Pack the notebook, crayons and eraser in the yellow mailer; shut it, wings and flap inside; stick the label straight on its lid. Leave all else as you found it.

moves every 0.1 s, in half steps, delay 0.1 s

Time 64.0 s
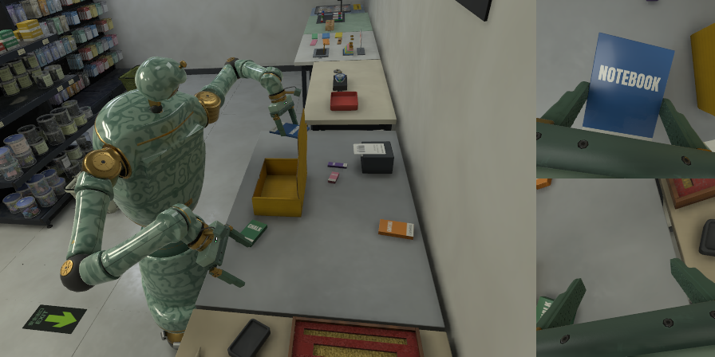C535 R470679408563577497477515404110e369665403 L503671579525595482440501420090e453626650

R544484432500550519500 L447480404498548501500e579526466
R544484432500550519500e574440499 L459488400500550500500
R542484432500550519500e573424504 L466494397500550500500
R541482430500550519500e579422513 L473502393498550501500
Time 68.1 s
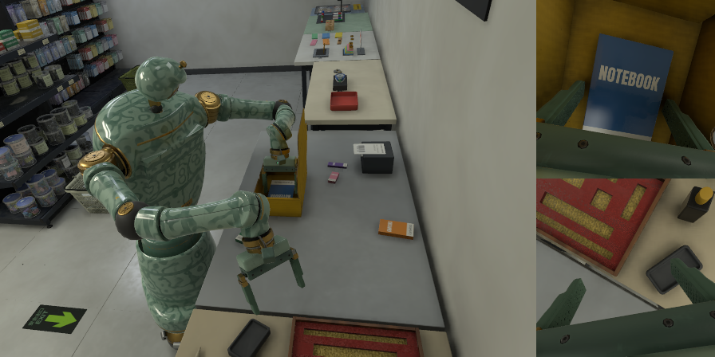C535 R488672378522591464415500447110e407635413 L494698513496595470401500516103e499658599

hold
L500482500
L500454500
L500426506
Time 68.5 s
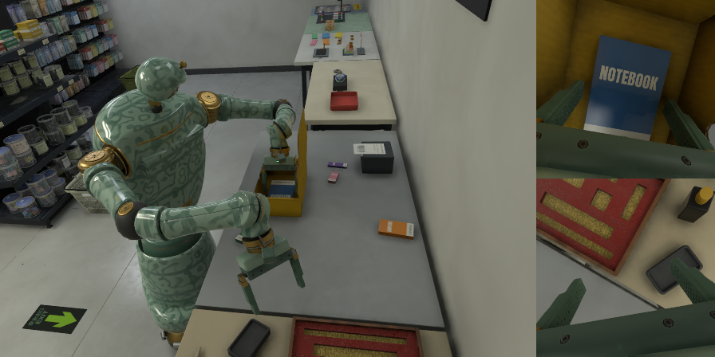C535 R488672378522591464415500447110e407635413 L494693513496595470401500516103e500656599

L500410519
L503420544500502500500
L506450576
L507478599501504502500
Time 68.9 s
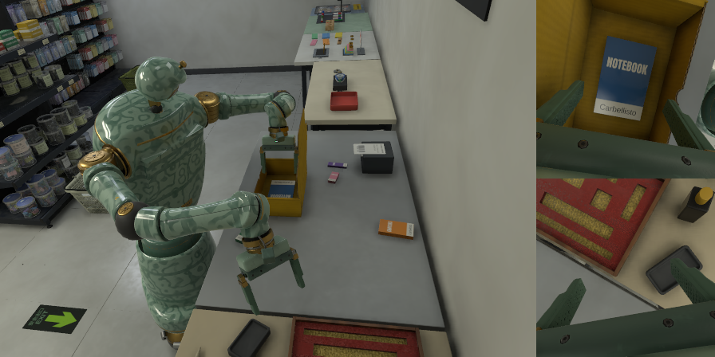C535 R488672378522591465415500447110e407635413 L494678522496595470401501516103e498648607

L510490607501506502500
L511494609500506500500
L511496609500506500500
L516500607501510502500
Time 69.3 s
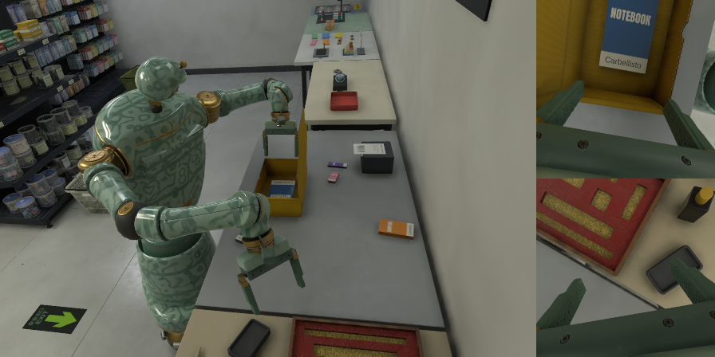C535 R488672378522591465415500447110e407635413 L496676545494595469402501521103e484641630

L526504603501514502500
L548502583500516500500
L573494546500516500500
L592490508500514500500
